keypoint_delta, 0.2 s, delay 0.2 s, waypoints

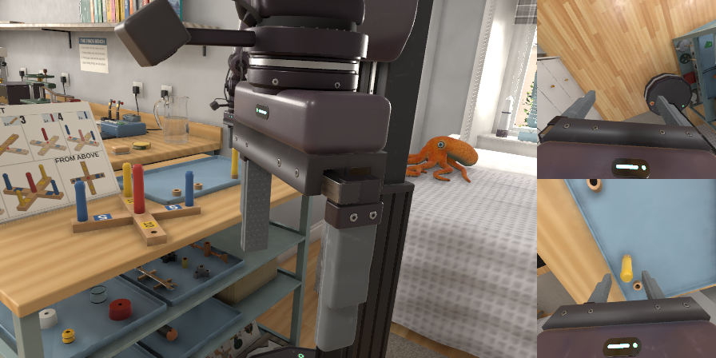R -98 298 1380, 0 100 -1, -60 1 80, 54. L 20 135 238, 0 100 -1, -39 1 92, 110. Base. Camera 419, 2 29 96, 100 -6 0

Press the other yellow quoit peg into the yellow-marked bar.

R497562500490501513508500489 L500500500500500500500500500 B500500500
